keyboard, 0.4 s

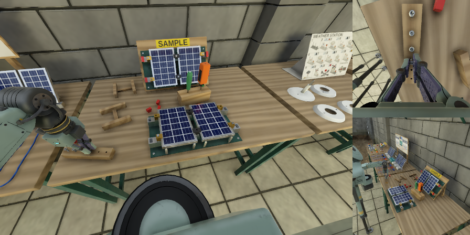R -353 432 216, 0 100 0, 3 0 100, 8. Base. Head -11 49. Camera 1341, 0 75 66, 100 0 0

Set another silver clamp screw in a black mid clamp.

> d1 r37 x3
